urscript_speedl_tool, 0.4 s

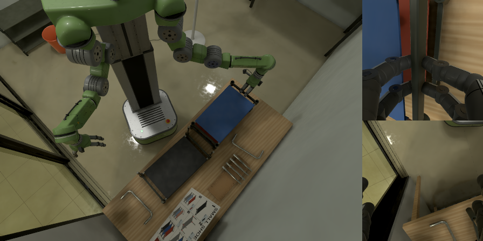R -451 1064 239, 0 100 0, 92 0 39, 126, tips 18 -74 147, 18 74 147, -18 74 147, -18 -74 147. L 454 1169 637, -23 94 -24, 66 33 68, 3, tips 18 5 144, 18 -15 146, -18 -15 146, -18 5 144. Base. Camera 1303, 3 94 35, 100 -3 0

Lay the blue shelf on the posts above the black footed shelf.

speedl(in_tool([0.000, 0.000, 0.000, 0.00, 0.00, 0.00]), a=5) # right
rq_move(0) # right
set_thumb([0.000, 0.000, 0.000]) # right
set_index([0.000, 0.000, 0.000]) # right
set_middle([0.000, 0.000, 0.000]) # right
set_ring([0.000, 0.000, 0.000]) # right
speedl(in_tool([0.001, -0.020, -0.056, 0.00, 0.00, 0.00]), a=5) # left
rq_move(255) # left
set_thumb([0.000, 0.001, 0.004]) # left
set_index([0.000, 0.001, -0.005]) # left
set_middle([0.000, 0.001, -0.003]) # left
set_ring([0.000, 0.001, 0.004]) # left
set_base([0.000, 0.000, 0.000])
